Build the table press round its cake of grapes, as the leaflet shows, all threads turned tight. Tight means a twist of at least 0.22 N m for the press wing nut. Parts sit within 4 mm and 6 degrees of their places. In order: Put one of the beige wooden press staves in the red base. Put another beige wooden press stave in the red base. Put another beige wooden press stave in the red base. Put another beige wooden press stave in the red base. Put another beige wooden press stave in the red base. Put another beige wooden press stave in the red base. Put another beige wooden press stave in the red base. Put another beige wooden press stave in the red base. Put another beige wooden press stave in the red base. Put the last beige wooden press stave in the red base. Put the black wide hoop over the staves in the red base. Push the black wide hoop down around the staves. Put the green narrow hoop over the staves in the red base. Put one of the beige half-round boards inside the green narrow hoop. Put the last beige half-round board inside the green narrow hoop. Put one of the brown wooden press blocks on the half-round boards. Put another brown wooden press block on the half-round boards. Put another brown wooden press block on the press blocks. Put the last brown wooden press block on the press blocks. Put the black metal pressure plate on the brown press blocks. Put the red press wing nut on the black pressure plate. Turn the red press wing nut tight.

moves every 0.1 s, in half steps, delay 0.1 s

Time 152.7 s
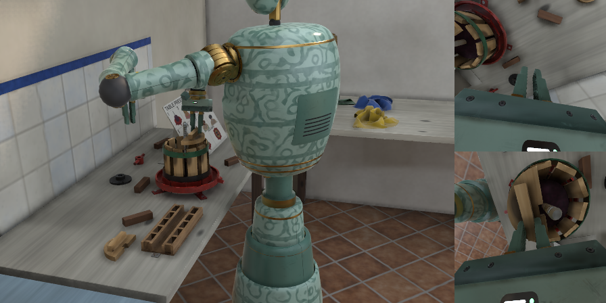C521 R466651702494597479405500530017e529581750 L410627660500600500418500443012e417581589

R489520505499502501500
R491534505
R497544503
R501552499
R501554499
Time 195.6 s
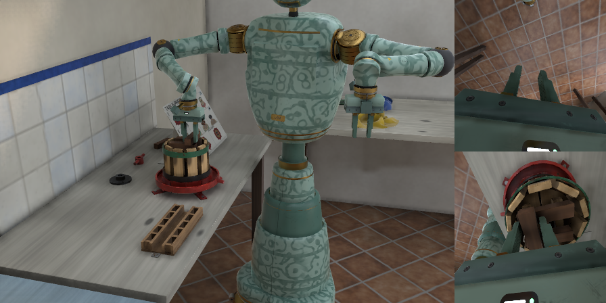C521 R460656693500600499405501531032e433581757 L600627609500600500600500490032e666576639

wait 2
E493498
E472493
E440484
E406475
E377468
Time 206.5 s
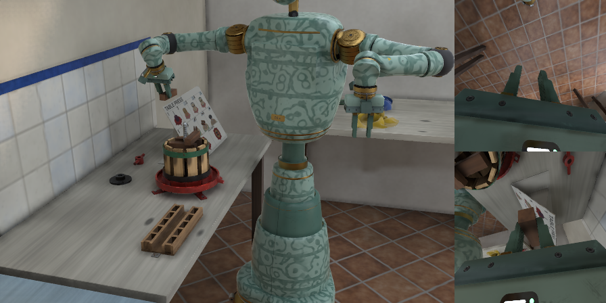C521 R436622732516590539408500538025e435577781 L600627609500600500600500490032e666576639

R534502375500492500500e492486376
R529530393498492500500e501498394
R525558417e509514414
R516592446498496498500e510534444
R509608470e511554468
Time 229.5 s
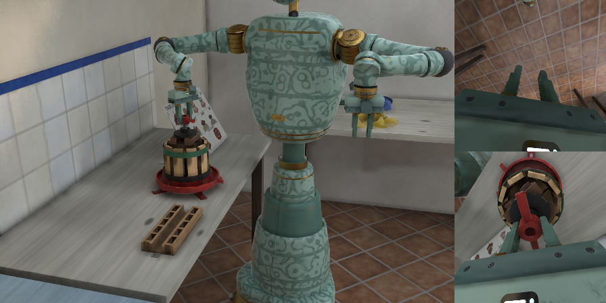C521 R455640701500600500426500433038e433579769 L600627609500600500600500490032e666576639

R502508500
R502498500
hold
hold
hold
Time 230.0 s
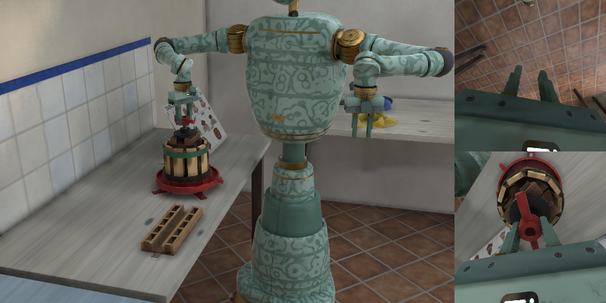C521 R455641701500600500426500433038e433580769 L600627609500600500600500490032e666576639

hold
hold
R502498500500514500500
R502498500500532500500
R502498500500554500500
R502498500500568498500
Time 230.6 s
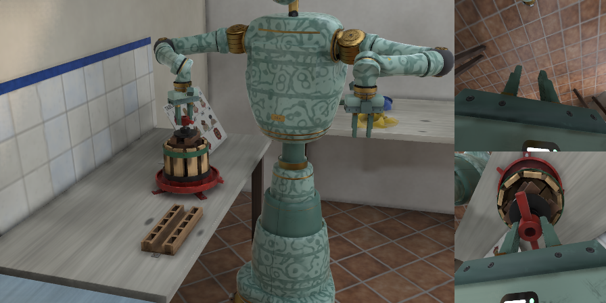C521 R455641701500600500416500445038e433580769 L600627609500600500600500490032e666576639

R502498500500574498500
R502498500500574498500
R502498500500574498500
R502498500500574498500
R502500500500574498500
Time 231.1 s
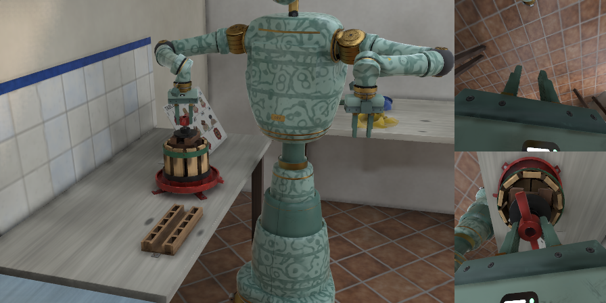C521 R455641701500600500400500509038e434583769 L600627609500600500600500490032e666576639

R502500500500576498500
R502500500500576498500
R502500500500576498500
R500500500500574498500
R500500500500572498500
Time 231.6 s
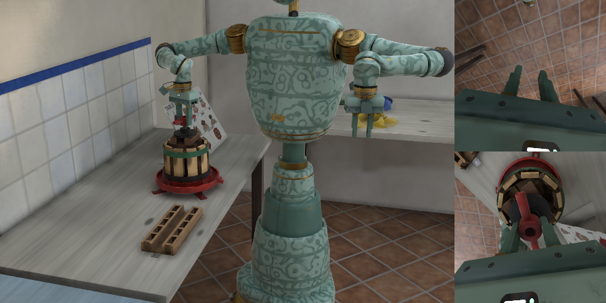C521 R455641701500600500429500570038e434585769 L600627609500600500600500490032e666576639

R500500500500560498500
R500500500500542498540
R500500500500522498540
R502500500500508498540
R502500502500502500532
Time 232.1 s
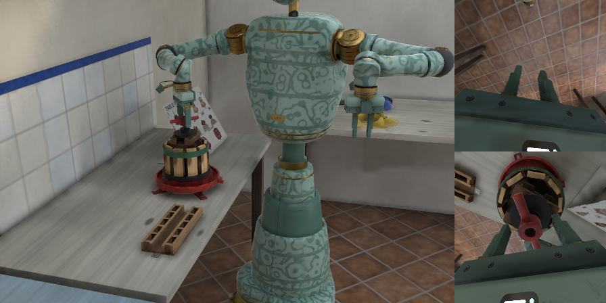C521 R455641701500600500462500593092e435588769 L600627609500600500600500490032e666576639

R500500502500500500500
hold
R502498498
R514496486
R531492475
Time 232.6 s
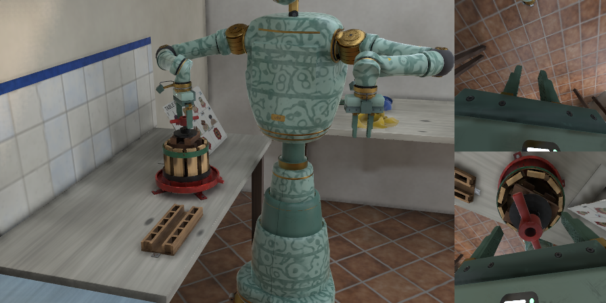C521 R455641700501600500463500593110e435588769 L600627610500600500600500490032e666576639

R549494476
R563496482
R561498472
R547498457
R526500443
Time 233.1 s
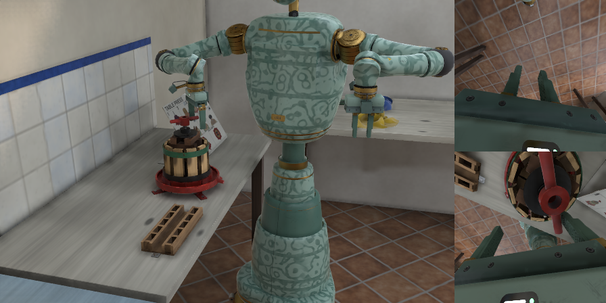C521 R468640693500600500462500593110e435591758 L600627610500600500600500490032e666576639

R508502436
R484500437498500500500
R462500447
R441500466
R430502488
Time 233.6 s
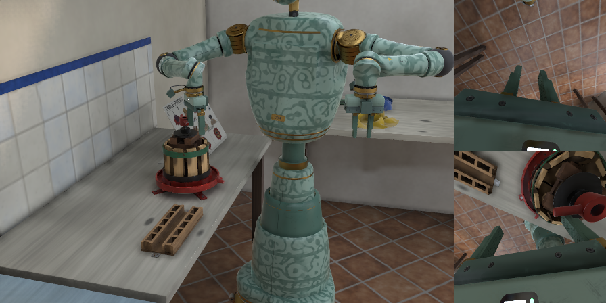C521 R465640678501600500462500593110e437592744 L600627609500600500600500490032e666576639

R432502514
R439500538
R458500555
R480500559
R506500562
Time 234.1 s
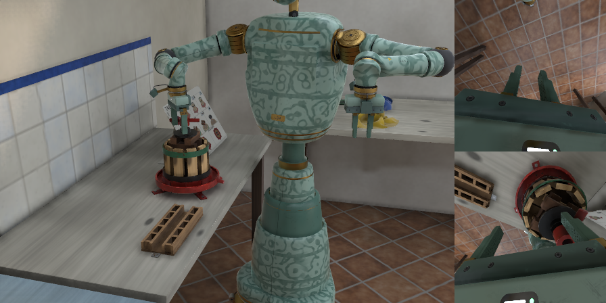C521 R451641685501600500463501593109e435589754 L600627609500600500600500490032e666576639

R528500561
R548502550
R563502530
R572500500
R571500476
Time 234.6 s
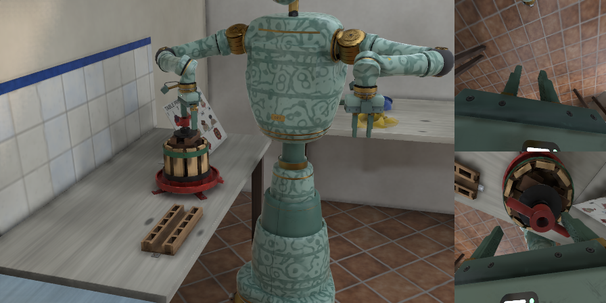C521 R461641697500600499463501593110e435589764 L600627610500600500600500490032e666576639

R551500468
R527500473
R510498486
hold
hold
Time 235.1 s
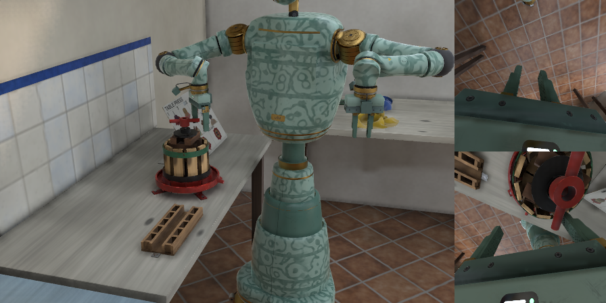C521 R470641691500600500463500593110e436592754 L600627609500600500600500490032e666576639

hold
R502500488
R503500474
R495500454
R484500441
R466500445
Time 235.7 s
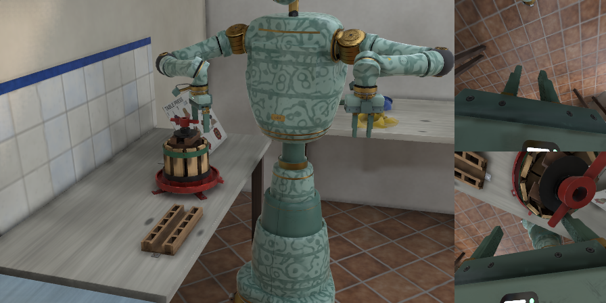C521 R470641686501600500463500593110e437592749 L600627610500600500600500490032e666576639

R449502458
R432500484
R426500508
R437500532
R456502549
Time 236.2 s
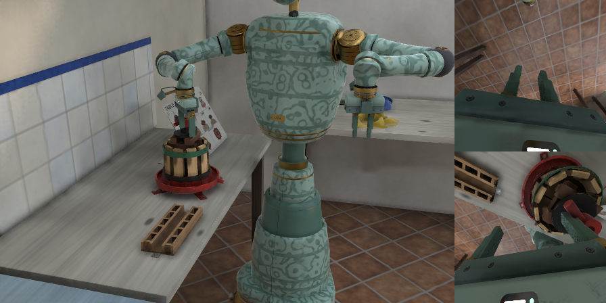C521 R456642678501600500463500593110e436590747 L600627609500600500600500490032e666576639

R478502561
R498500566
R522500563
R542500551
R561500530
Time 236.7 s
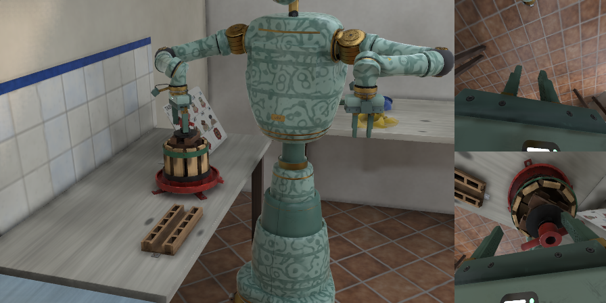C521 R452642693500600499462501593109e434589762 L600627609500600500600500490032e666576639

R572500508
R571500482
R559500460
R536500445
R514502438
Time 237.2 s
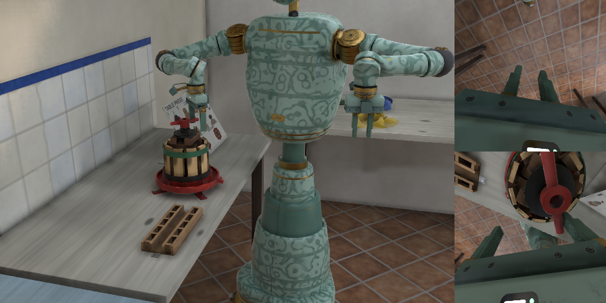C521 R469642692500600500462500593110e435592756 L600627610500600500600500490032e666576639

R490502440
R468500443
R447500458
R435500478
R430500508
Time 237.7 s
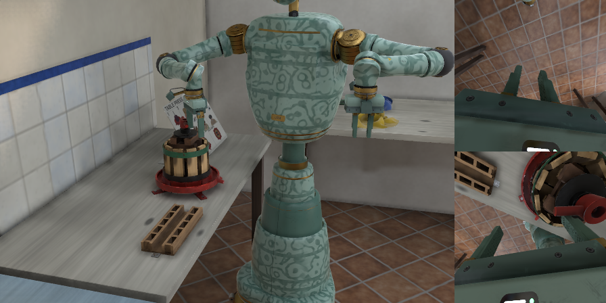C521 R464643678501600500463500593110e437592744 L600627609500600500600500490032e666576639

R435500534
R450500550
R474500557
R500502562
R522502563
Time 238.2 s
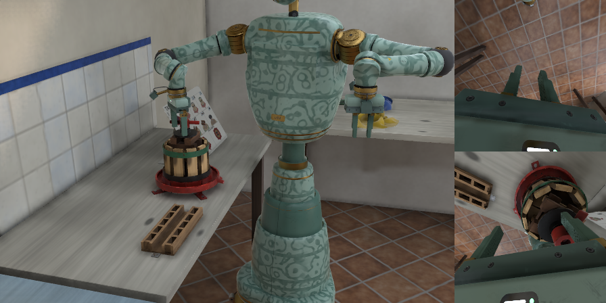C521 R450643686501600499463501593109e435589756 L600627609500600500600500490032e666576639

R544500553
R559500536
R570500508
R573500482
R559500460
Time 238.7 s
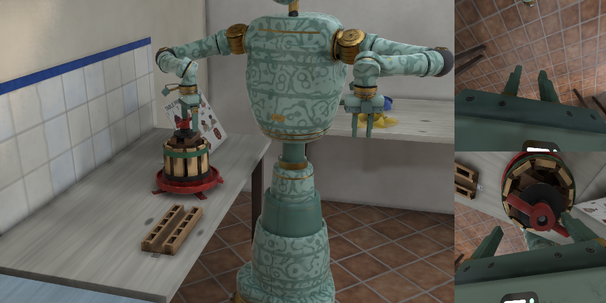C521 R462643696500600499462501593110e435590763 L600627610500600500600500490032e666576639

R538500449
R514500438
R492500436
R470500443
R449500454
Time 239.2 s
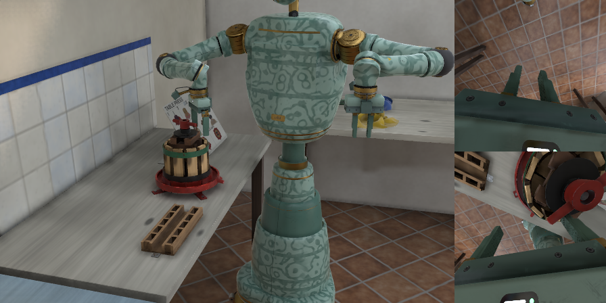C521 R470643683500600500463500593110e437593747 L600627610500600500600500490032e666576639

R435502480
R426500502
R437500524
R455500535
R473502535
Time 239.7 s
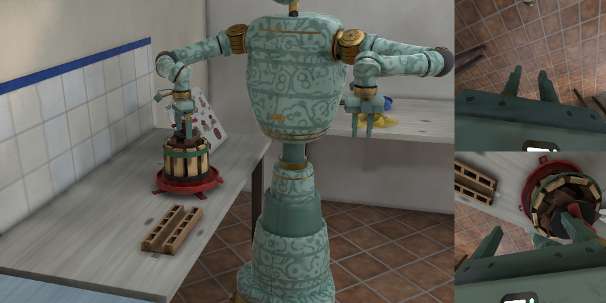C521 R454644679501600500463501593110e436590749 L600627609500600500600500490032e666576639

R485500530
R495500524
R497500518
R500500512
hold
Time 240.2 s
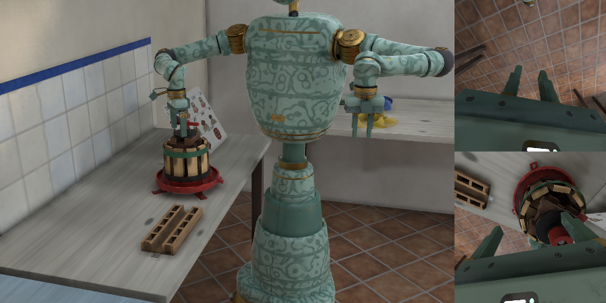C521 R450644686501600500462501593109e435589756 L600627609500600500600500490032e666576639

hold
hold
R500500504
R500498508
R500498512
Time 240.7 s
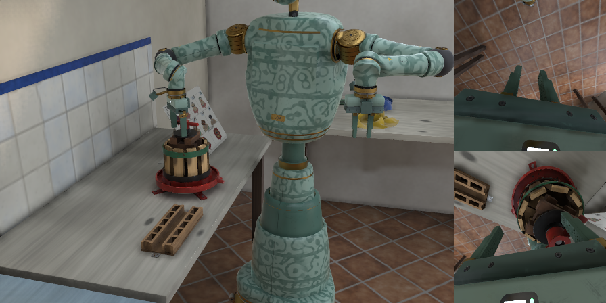C521 R450644687500600500463500593109e435589757 L600627609500600500600500490032e666576639

R502498512
R504500512
R504500512
R504500512
R504500512
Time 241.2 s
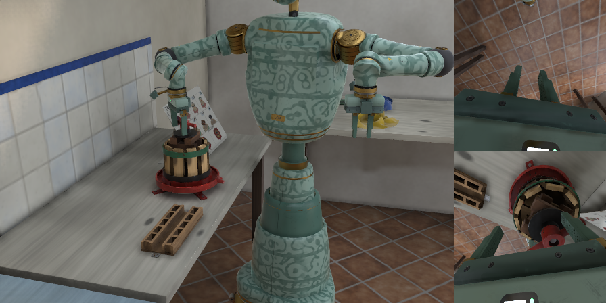C521 R450644690500600500463500593110e435589760 L600627609500600500600500490032e666576639

R506500512
R506498512
R506498512
R508500512
R510500512
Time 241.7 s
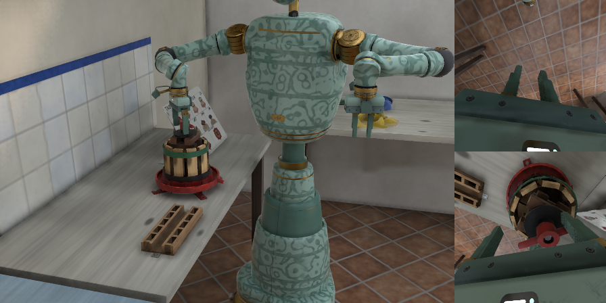C521 R452644692500600499462501593109e434589762 L600627609500600500600500490032e666576639

R510500512
R510500512
R512500514
R516500514502502500500
R502498502500500500500
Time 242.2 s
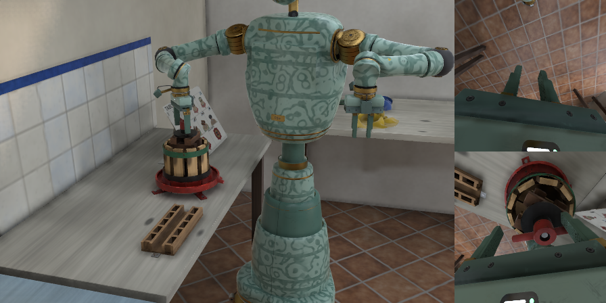C521 R453644694500600499461501592109e434589764 L600627609500600500600500490032e666576639

R498498502
R496498502500502500500
hold
hold
hold
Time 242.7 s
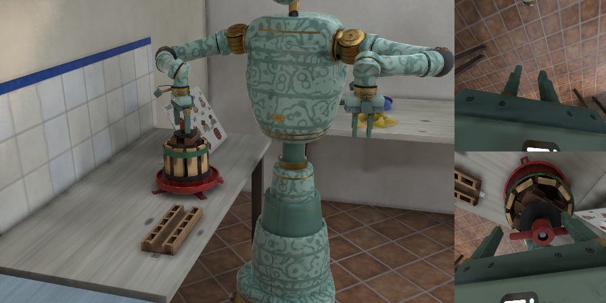C521 R453644695500600500462500592110e434588764 L600627609500600500600500490032e666576639

R508500504502504500500
R512500506
R512500506
R514500508
hold
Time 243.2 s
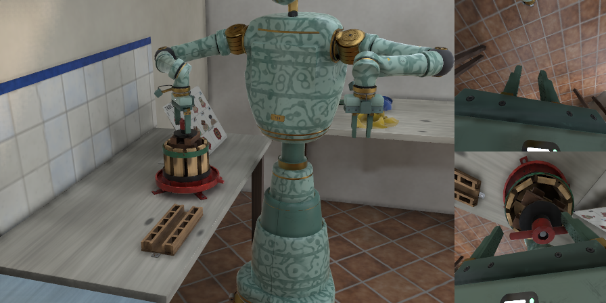C521 R453644695499600500462500593110e434588764 L599627609500600500600500490032e666576639

hold
hold
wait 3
R512500508502506496500
hold
hold
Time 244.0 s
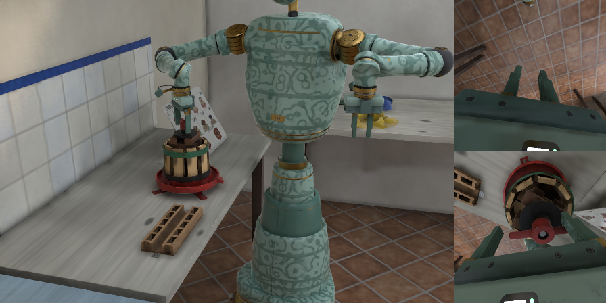C521 R453644695499600500461500592109e434588764 L600627609500600500600500490032e666576639

R504500500
R498496496
R496480494
R496460498
R498446502
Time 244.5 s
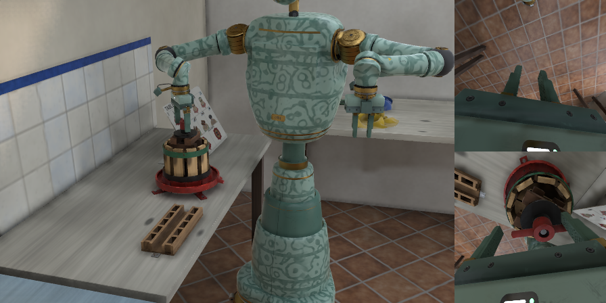C521 R453641694500600501463499593110e434588763 L600627610500600500600500490032e666576639

R504438512
R513444534
R522450557
R530452577
R531452581
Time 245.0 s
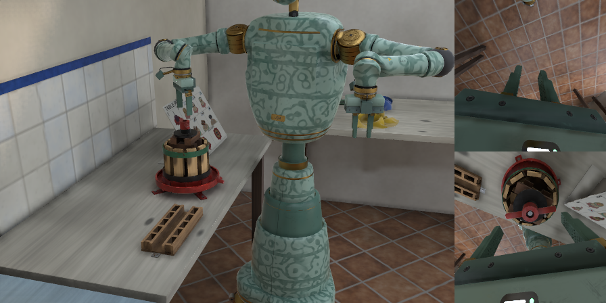C521 R456627702500600500464500593110e433581769 L600627609500600500600500490032e666576639

R528460573
R520472553
R513482532
R507490518
hold
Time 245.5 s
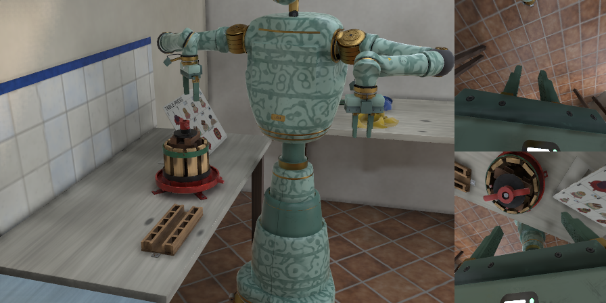C521 R462619717500600500464500593110e435576782 L600627610500600500600500490032e666576639

R500498502
hold
hold
hold
hold
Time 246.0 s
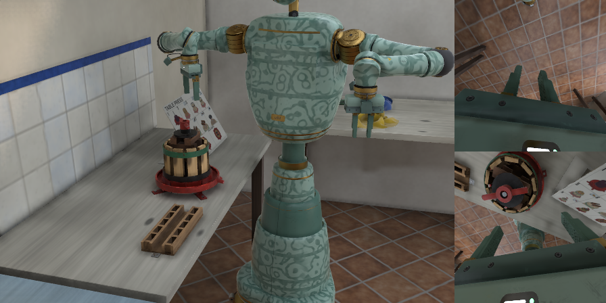C521 R462619717500600501464500593110e435575783 L600627609500600500600500490032e666576639

hold
hold
hold
hold
hold
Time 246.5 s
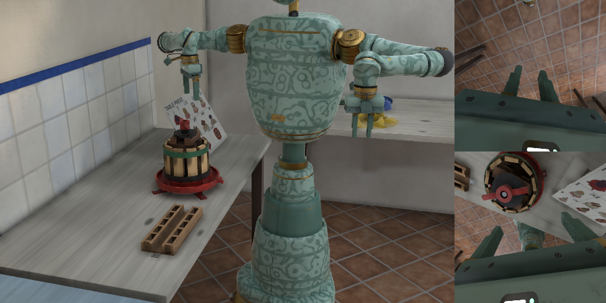C521 R462619717500600501464500593110e435575783 L600627609500600500600500490032e666576639

done
